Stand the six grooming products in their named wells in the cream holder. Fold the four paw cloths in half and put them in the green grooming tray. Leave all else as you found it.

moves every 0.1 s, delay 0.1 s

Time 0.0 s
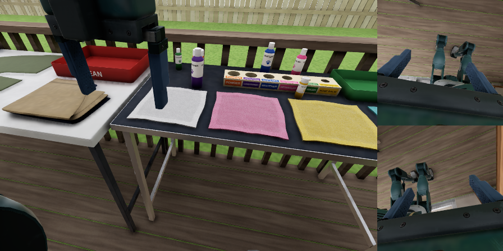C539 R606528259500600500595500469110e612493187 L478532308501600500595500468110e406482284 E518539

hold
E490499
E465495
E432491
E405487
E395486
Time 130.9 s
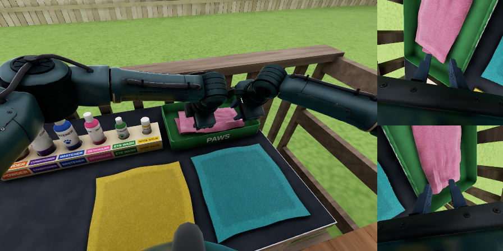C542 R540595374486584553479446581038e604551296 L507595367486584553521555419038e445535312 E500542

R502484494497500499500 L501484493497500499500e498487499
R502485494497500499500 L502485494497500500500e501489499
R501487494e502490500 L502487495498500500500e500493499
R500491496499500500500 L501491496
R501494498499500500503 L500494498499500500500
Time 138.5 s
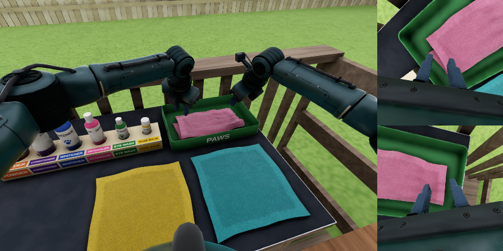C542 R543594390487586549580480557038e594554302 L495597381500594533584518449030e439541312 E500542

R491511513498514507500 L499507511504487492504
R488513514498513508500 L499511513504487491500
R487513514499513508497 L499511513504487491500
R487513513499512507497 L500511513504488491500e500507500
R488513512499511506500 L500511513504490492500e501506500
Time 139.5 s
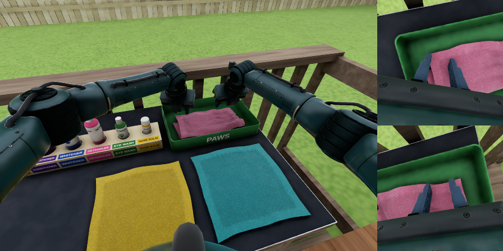C542 R533607403487586549597500525035e574557308 L494608393508589544598500482034e441548312 E500542

R497506502 L501506503
R499503501 L501503502
hold
L500500500
hold
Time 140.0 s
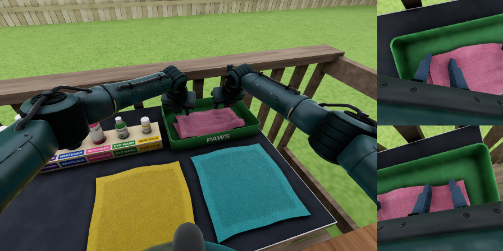C542 R532609403487586549597500525035e571558309 L495610394508589544598500482034e444550312 E500542

hold
R501497499
R501493498
R502488497
R503484495500500500503
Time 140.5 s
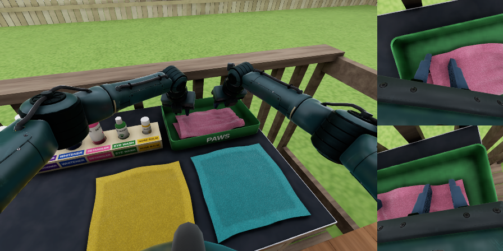C542 R532607403487586549597500525035e572558308 L495610394508589544598500482034e444550312 E500542

R505480494
R506476493
R506474490500499500500
R508475486499496499500
R509482482498492496500
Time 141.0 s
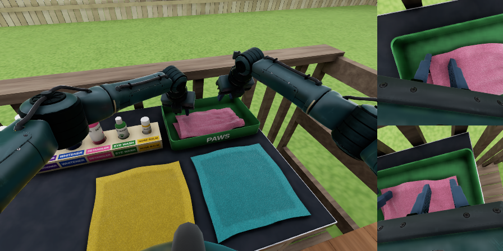C542 R535595398487586549596499527038e580554307 L495610394508589544598500482034e444550312 E500542

R509488480498489494500
R510493478497487493500
R511495477496486493503
R510496476496486493500
R510495476496486493500e518492492
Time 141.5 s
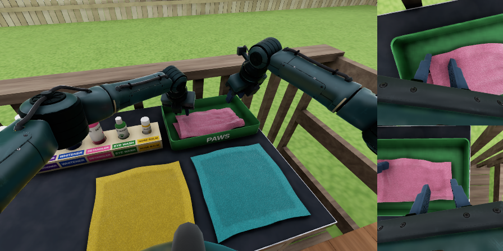C542 R541590387487590542587490548041e591552304 L495610394508589544598500482034e444550312 E500542

R510495476496486493500
R510495476497485493500
R510496476497485493500
R511496476496486493500
R510496476496486493500
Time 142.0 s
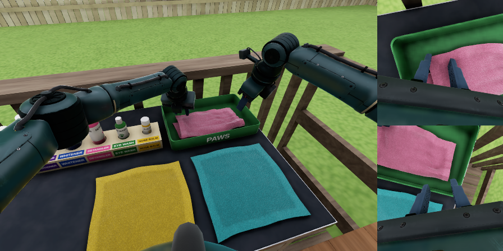C542 R546587373489594533569483571041e600549299 L495610394508589544598500482034e444550312 E500542

R510496476496486493500
R509498475496485493500
R508500475496485494500
R506503474496485496500
R505506474495485496500
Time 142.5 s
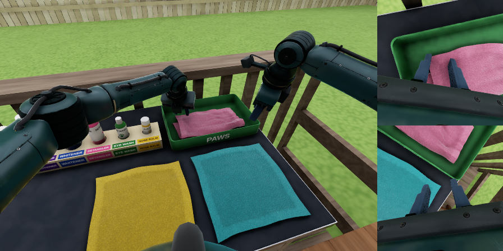C542 R552586359492597524544481588041e607547294 L495610394508589544598500482034e444550312 E500542

R504507473495485496500
R504507473495485497503
R505507473495485497500e510499490
R505506473495484496500e509498491
R505506474495484496500e509498491
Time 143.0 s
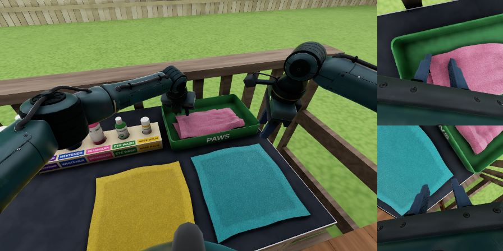C542 R554590345494599514516487598044e613548289 L495610394508589544598500482034e444550311 E500542

R505506475495485497500
R504505476496486497500
R504506477496487497500
R504505480496489497500
R504504483497491498500
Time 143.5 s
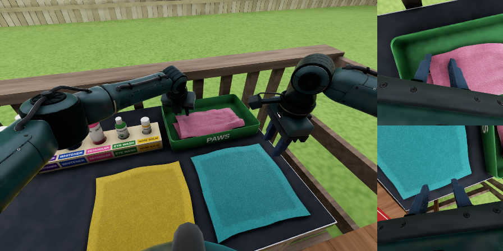C542 R557593331497600505488495599044e618547284 L495610394508589544598500482034e444550312 E500542

R502503487497492498500
R502503489498494499500
R501502492498495499500
R501501494
hold
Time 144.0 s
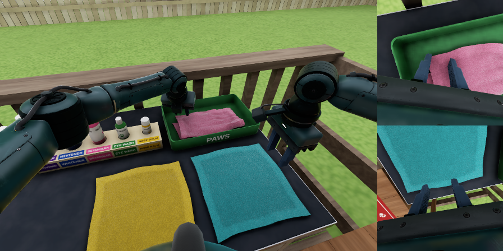C542 R558594325500600500476499597044e619548282 L495610394508589544598500482034e444550312 E500542

R501500499500499500500
hold
hold
L501502500500497500500
L501504500500493500500
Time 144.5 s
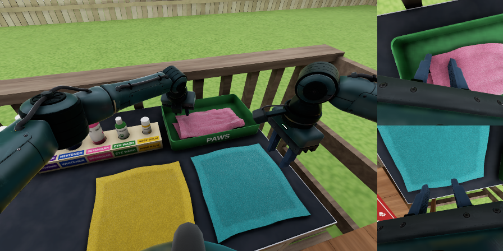C542 R558594324500600500475500597044e620548281 L495610394508589545599500483034e444550312 E500542

L501505501500492500500
L500505501500492500500
L500505501500492500500
L500505501501492500500
L501506500501495500500
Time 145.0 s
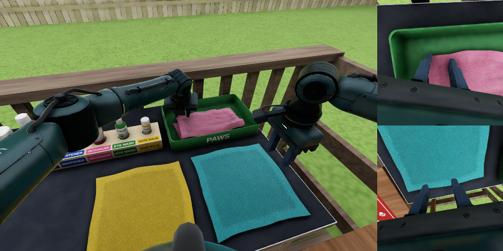C542 R558594325500600500475500597044e620548281 L495613395501589545600500498034e448551311 E500542

L501506500500498500500
L499505501
L500504500
L500503500
L500503500
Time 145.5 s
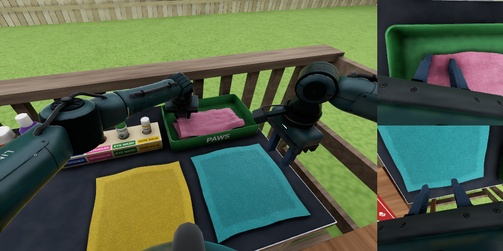C542 R558594325500600500475499597044e620548281 L495615395500589546600500501034e450553311 E500542

hold
hold
L500503500500500500495
hold
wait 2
L499503499499500500495
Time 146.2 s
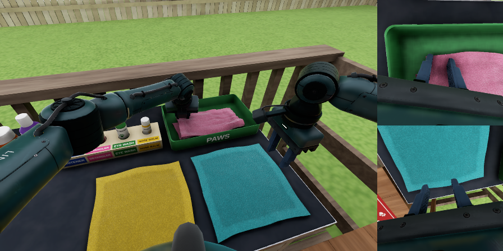C542 R558594325500600500475499597044e620548281 L495615395500589546600500501029e451553311 E500542

hold
hold
hold
L499503500500500500495
hold
hold
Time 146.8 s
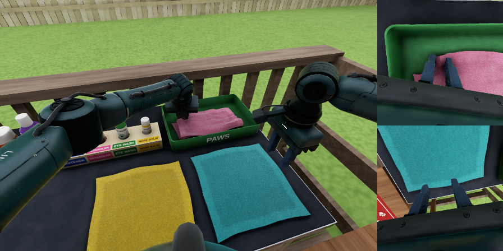C542 R558594325500600500475499597044e620548281 L495615395500589546600500501020e450553311 E500542

hold
L499503500499500500495
hold
L500503499
hold
L500503500500500501495
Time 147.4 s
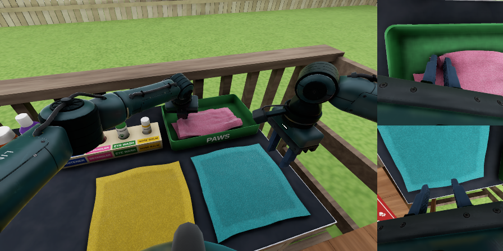C542 R558594325500600500475499597044e620548281 L495615395500589546600499501015e450553311 E500542

hold
L499503499499500500500
hold
L499503500499500500497
hold
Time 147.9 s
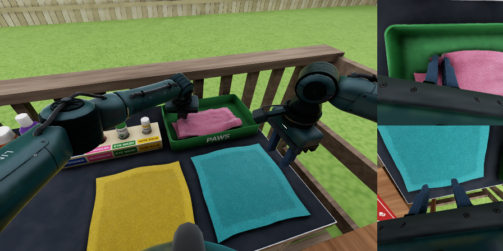C542 R558594325500600500475499597044e620548281 L495615395500589546600500501006e450553311 E500542

hold
hold
L500503500500500500497
hold
hold
hold
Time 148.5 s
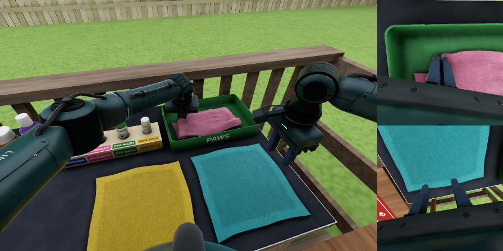C542 R558594325500600500475499597044e620548281 L495615395500589546600500501004e450553311 E500542

hold
L500503499500500500504
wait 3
L500503500499500500500
hold
hold
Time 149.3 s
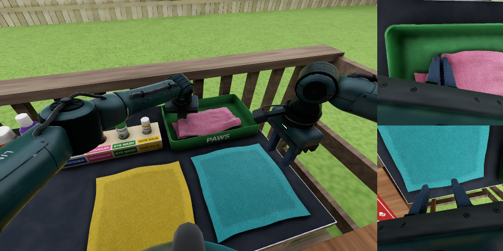C542 R558594325500600500475499597044e620548281 L495615395500589546600500501004e450553311 E500542

L500500499
L500497498
L500493497
L500490497
L500489496
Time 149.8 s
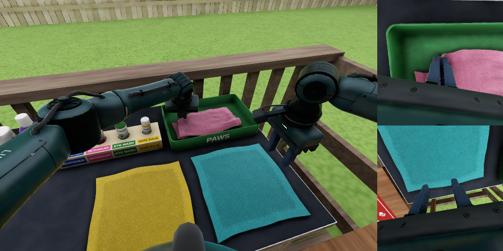C542 R558594324500600500475500597044e620548281 L495614394500589546600500501004e449552311 E500542

L500490495
L500490494
L500491494e491490501
L500495496e495492501
Le498497500
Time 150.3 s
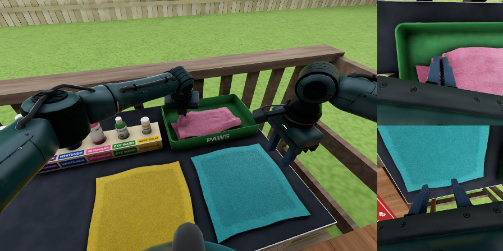C542 R558594325500600500475500597044e620548281 L496608391500589546600500501004e444548312 E500542

hold
hold
L501496497
L502493494
L502491492
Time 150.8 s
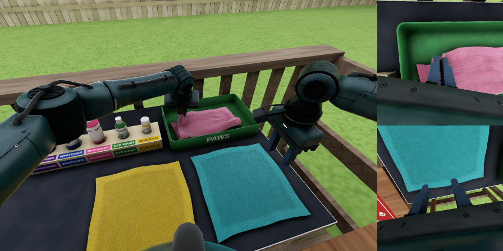C542 R558594324500600500475500597044e620548281 L496607390500589546600500501004e443547312 E500542

L503490491
L503490489
L503491488
L503492488
L503492489
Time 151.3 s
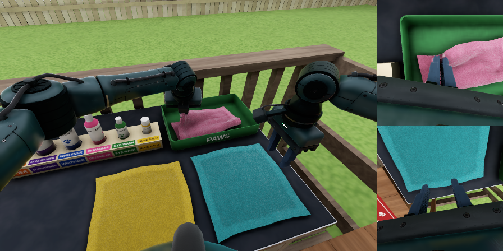C542 R558594325500600500475500597044e620548281 L497602385500589546600500501004e439544312 E500542

L503493489
L502495490
L502497492
L502498494
hold
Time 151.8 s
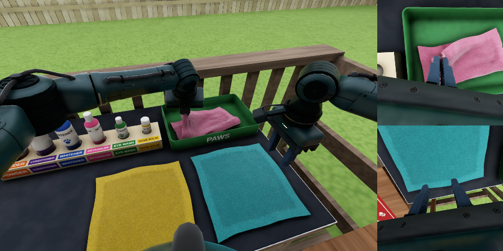C542 R558594325500600500475500597044e620548281 L499599379500589546600500501004e437542312 E500542

hold
L500500500
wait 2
L499501501
L498502502
L497505504
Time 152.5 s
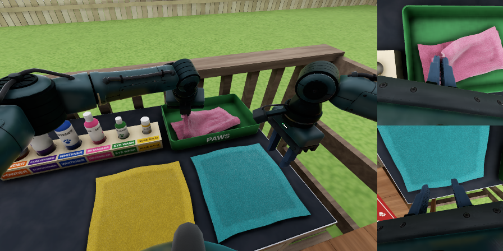C542 R558594325500600500475500597044e620548281 L499599379500589546600500501004e436542312 E500542

L495506505
L495507506
L494508507
L494508507
L494507507
